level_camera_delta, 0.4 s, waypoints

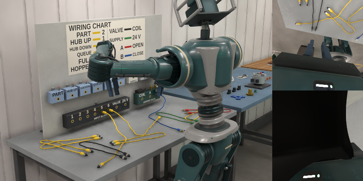R 147 647 2316, -19 97 18, 66 -1 75, 13. L -103 445 1610, 19 97 -18, 68 0 73, 27. Base. Camera 723, 0 26 97, 100 1 0

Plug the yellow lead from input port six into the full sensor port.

R503499498501500501511 L500500500 B500500500
